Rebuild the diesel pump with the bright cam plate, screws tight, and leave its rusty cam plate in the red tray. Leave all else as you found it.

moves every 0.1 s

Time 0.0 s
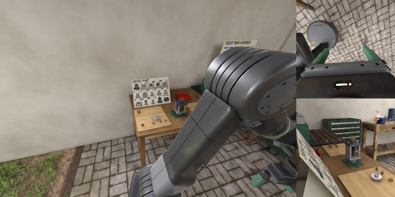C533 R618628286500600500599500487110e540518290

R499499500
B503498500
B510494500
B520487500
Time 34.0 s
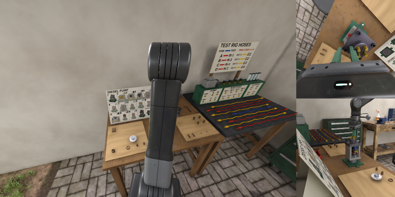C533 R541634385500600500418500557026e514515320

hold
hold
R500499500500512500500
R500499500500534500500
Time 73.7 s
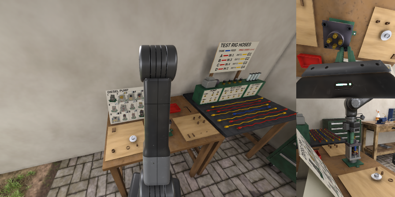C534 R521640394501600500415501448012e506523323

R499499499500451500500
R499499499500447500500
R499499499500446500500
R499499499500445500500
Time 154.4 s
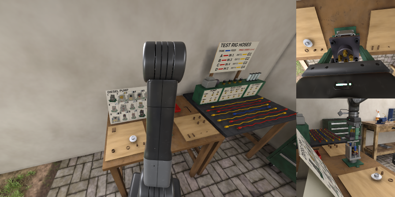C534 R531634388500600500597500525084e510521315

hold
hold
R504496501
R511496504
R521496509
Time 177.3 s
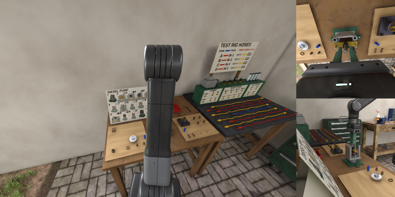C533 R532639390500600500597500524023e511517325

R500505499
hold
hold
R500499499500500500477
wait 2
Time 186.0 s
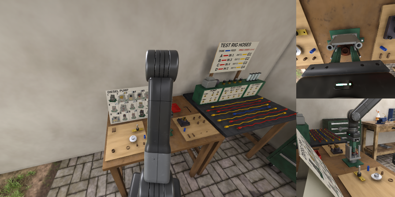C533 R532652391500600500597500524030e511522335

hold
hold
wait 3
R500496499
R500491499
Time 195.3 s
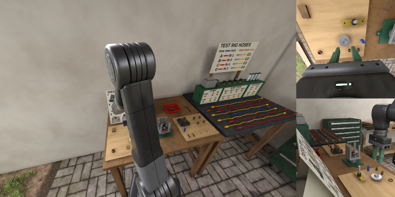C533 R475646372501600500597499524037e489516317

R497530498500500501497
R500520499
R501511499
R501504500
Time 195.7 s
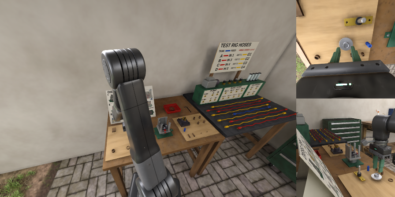C533 R473658371500600500597500524034e484520324

R501501500
hold
hold
R501504500
R501509500
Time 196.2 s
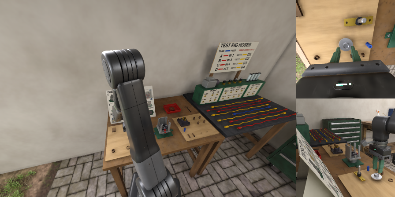C533 R473659371500600500597500524034e483520325

R501513500
R501516500
R501513500
R501508500
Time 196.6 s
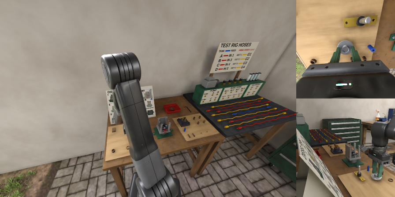C533 R473665372500600500597500524034e480524330

R500503500
R500501499
hold
R501499499500500500466
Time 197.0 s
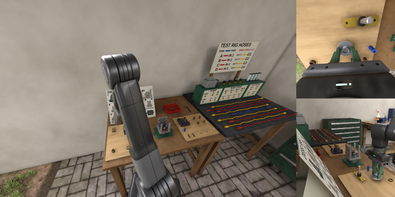C533 R473666372500600500597500524034e479524331

hold
hold
hold
hold
hold
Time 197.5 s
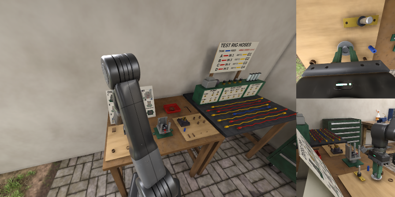C533 R473666372500600500597500524024e479524331

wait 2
R501494499
R501486499
R500473499
R500462500
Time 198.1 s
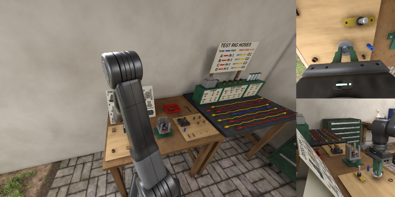C533 R473660371500600500597500524024e483521326

R502453500
R505449500
R513452503
R524461507
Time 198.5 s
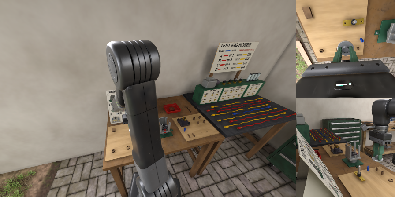C533 R475641372500600500597500524024e493514310

R537474512
R546486515
R550495517
R551500517
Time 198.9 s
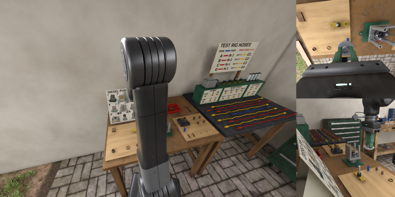C533 R494631378499600500597501524024e500512308

R552501517
R552500517
R550500516
R546501515
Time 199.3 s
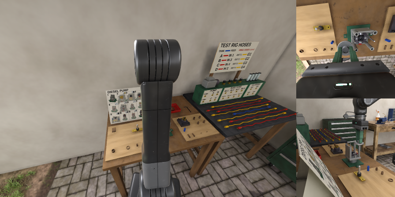C533 R517631386499600500597501524024e506514315

R539501512
R530500510
R520500506
R512500503
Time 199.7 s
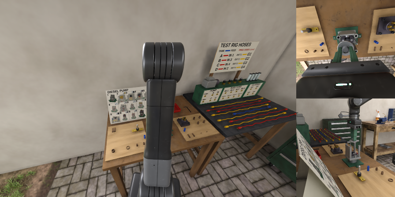C534 R529637387500600500597500525024e510521317

R506500501
hold
hold
R499499499
hold
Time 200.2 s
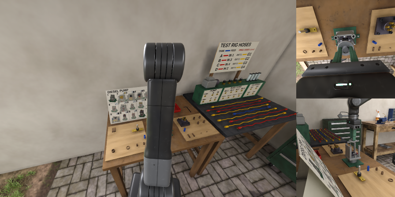C533 R532632391500600500597500524024e510516321

hold
R500504499
R500511500
R499520500
R499527499
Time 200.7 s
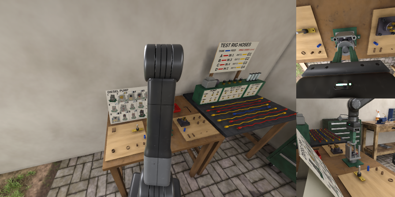C533 R532637391500600500597500524024e511517325

R500528499
R500525499
R500518499
R500512499
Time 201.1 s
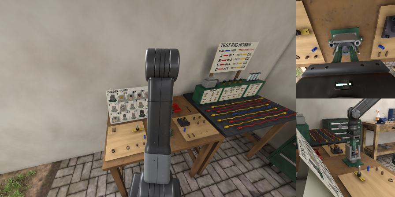C534 R531654388500600500597500525024e511526330

R500508499
R500506499
hold
hold
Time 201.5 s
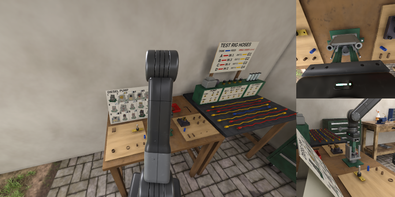C533 R532652391500600500597500524024e511522335

hold
R500500499500500500514
R500500499500500500507
hold
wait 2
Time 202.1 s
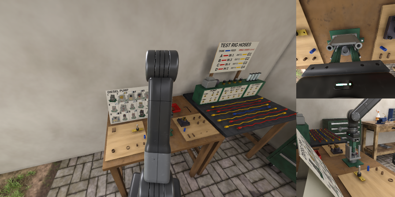C533 R532652391500600500597500524031e511522335

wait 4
R500499499
R500494499
R500486499
R500475499
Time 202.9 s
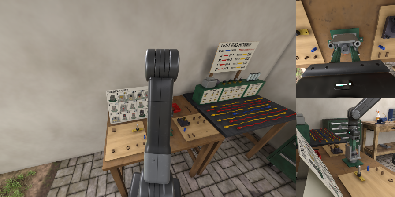C534 R531653388500600500597500525031e511526330

R499467499
R498466499
R494471499
R483481500
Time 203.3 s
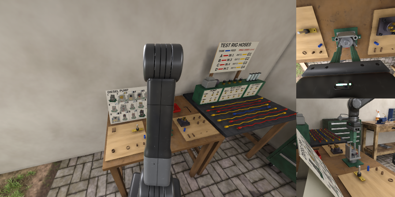C533 R529634391500600500597500524031e510517323

R472492500
R460498500
R451499501
R448499501
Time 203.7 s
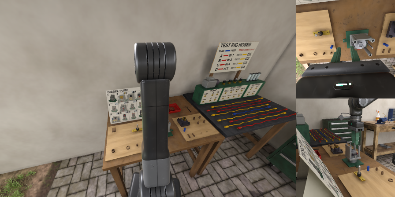C533 R511633392501600500597500524031e504516320

R447500501
R447501502
R449504502
R456513501
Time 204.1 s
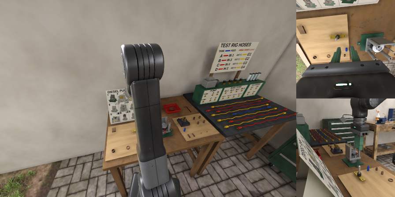C533 R488634393501600500597499524031e496516321

R465522500
R479526500
R490525500
R497519500
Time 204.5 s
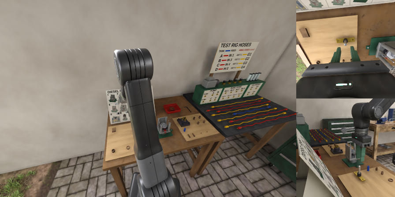C533 R480646393500600500597500524031e490520328

R500512499
R501505499
hold
hold
R501505498
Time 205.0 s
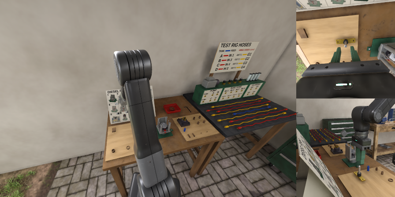C533 R480648393500600500597500524031e489521330

R501512498
R501520499
R501524499
R501520499
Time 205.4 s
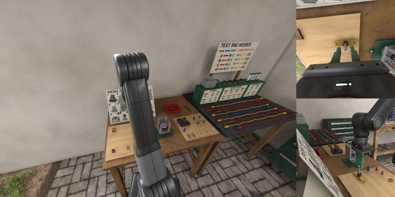C533 R480655393500600500597500524031e487525336

R501512499
hold
hold
R500499499500500500470
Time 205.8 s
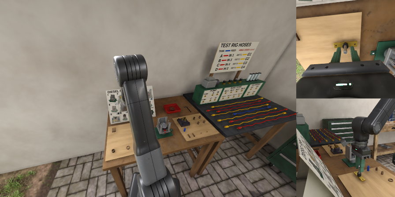C533 R480659393500600500597500524031e486526338

R500500499
hold
hold
R501499499
hold
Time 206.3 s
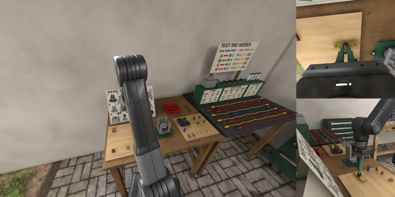C533 R480659393500600500597500524010e486526338

hold
hold
R501493499
R501485499
R500472499
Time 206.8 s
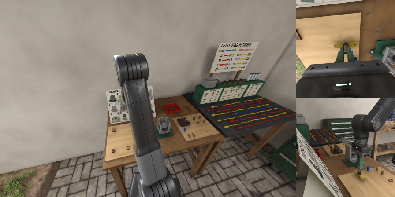C533 R480657392500600500597500524010e487525336

R500460499
R502451498
R506448499
R516453499
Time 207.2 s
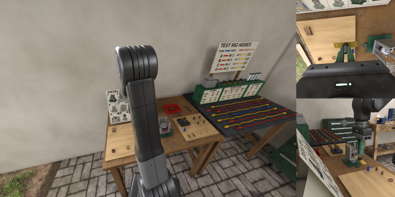C533 R481637393500600500597500524010e492518323

R527462498
R541476498
R551489498
R554497498
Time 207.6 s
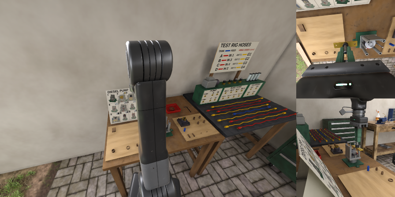C533 R501625392499600500597501524010e500514316

R554499498
R553500498
R550501497
R542501498
